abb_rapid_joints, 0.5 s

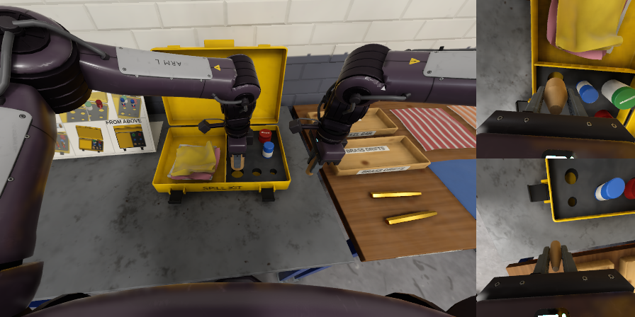R joints 128 45 -127 113 -72 20 63, 450 -220 145, 0 0 -100, 100 0 0, 22. L joints 111 7 -115 85 -69 23 78, 502 2 112, 0 0 -100, 100 2 0, 43. Torso joints 725. Base. Head 0 52. Camera 132 -1 580, 62 0 -79, 0 -100 0
T_ROB_R: MoveAbsJ [127.9,44.9,-127.4,113.1,-71.6,20.2,62.8], vmax, fine, tool0;
T_ROB_R: g_MoveTo 21.8;
T_ROB_L: MoveAbsJ [111.2,7.1,-115.3,84.7,-69.4,22.9,78.0], vmax, fine, tool0;
T_ROB_L: g_MoveTo 42.7;
Set_torso [725.3];
Set_base [0.0,0.0,0.0];
Set_head [0.0,51.5];

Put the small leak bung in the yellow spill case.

T_ROB_R: g_MoveTo 16.9;
T_ROB_L: MoveAbsJ [108.9,6.4,-117.4,84.2,-66.7,21.0,78.7], vmax, fine, tool0;
T_ROB_L: g_MoveTo 38.2;
Set_base [0.0,0.1,0.0];
